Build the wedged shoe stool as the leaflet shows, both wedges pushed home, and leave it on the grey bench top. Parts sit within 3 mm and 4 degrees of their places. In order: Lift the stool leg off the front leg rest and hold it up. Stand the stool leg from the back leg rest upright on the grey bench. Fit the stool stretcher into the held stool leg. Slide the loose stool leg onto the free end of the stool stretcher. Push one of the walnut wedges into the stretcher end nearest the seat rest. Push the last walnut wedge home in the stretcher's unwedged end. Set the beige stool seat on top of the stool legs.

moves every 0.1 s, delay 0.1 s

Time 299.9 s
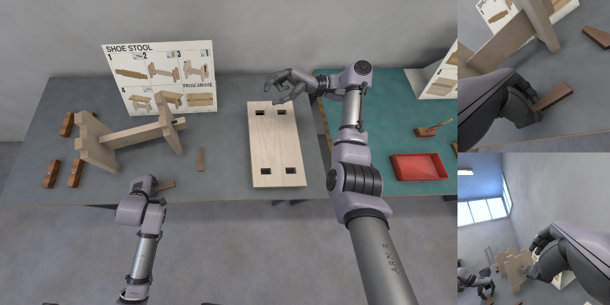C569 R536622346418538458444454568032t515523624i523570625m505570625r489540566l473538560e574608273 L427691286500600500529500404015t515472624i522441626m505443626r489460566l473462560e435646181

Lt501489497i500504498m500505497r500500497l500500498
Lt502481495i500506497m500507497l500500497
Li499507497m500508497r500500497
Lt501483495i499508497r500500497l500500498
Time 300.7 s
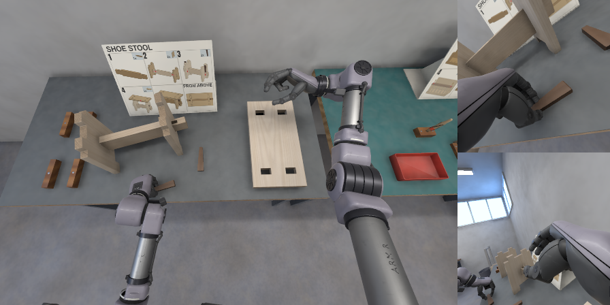C569 R536622346418538458444454568032t515523624i523570625m505570625r489540566l473538560e574608273 L427691286500600500529500404013t515470624i521442625m505443625r489460561l473462555e435646181

L502485501500500498500r500499497l500499498
L505480503499501497500
L514479507498503494500
R500500500 L523480511497506491500r500499499l500499498
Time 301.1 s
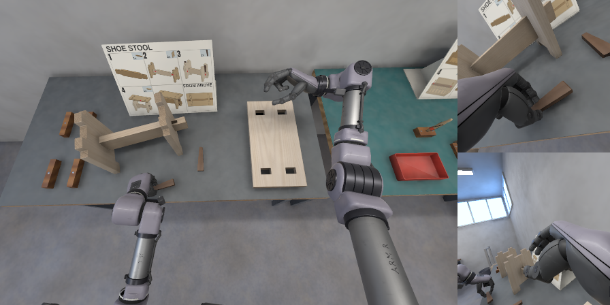C569 R536622346418538458444454568032t515523624i523570625m505570625r489540566l473538560e574608273 L428686286501600500529499404013t515470624i521442625m505443625r488459557l473462553e435647182

L533481515497508488500
R500501499 L538483516496510485500
L541484516496511484500
R500501499 L542483515496512484500
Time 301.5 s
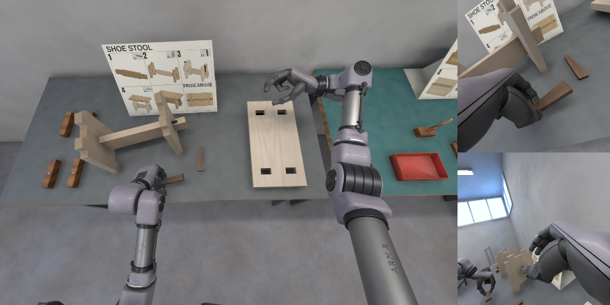C569 R536622346418538458444454568032t515523624i523570625m505570625r489540566l473538560e573609272 L441678291517598494518491402013t515470624i521442625m505443625r488458556l472461551e440650192

R500501499 L544482515495512484500
R501501499499500500500 L542482514495512484500
L542481515495512484500
R500501499 L541481517494512484500
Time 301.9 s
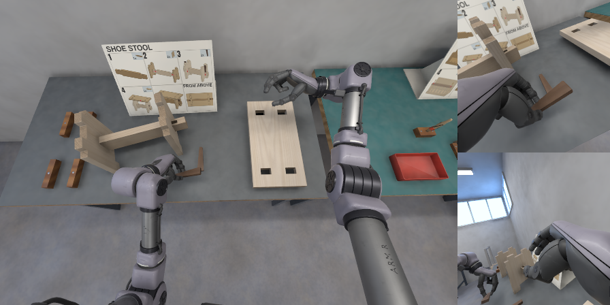C569 R536622346418538458444454569032t515523624i523570625m505570625r489540566l473538560e574610272 L459671297536592484499483401013t515470624i521442625m505443625r488458556l472461551e446652205

R500501499500501501500 L541480520494512484500
R500500499 L538480522494512485500
R500501498 L537480526494512486500
R500500499 L536480531494512486500
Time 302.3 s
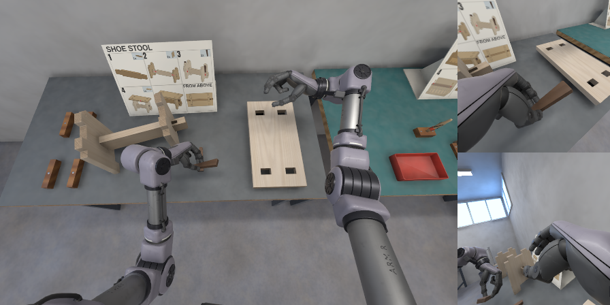C569 R536623345417537459445454569032t515523624i523570625m505570625r489540566l473538560e574611271 L476662304551580469477478405013t515470624i521442625m505443625r488458556l472461551e451652222

L537480538493512486500
R500501499 L536482542493512487500
R500501499499500500500 L534483544494511489500
L534484544494511489500t502483495m500508497r500499500l500499499
